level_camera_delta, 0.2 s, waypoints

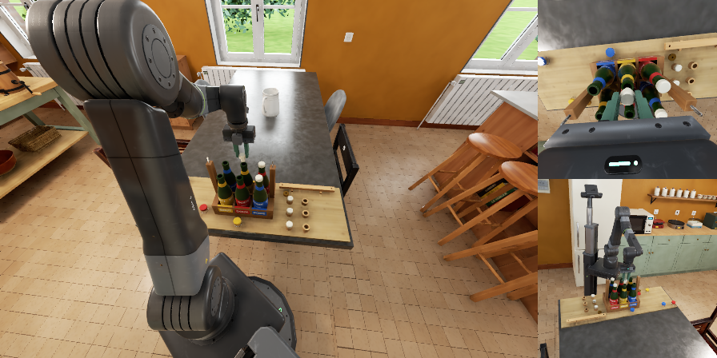R -107 468 555, 0 100 0, 99 0 -11, 27. Base. Head -49 48. Camera 763, 0 74 67, 100 0 0

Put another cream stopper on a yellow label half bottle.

R500509500500500500487 B500500500 E501500
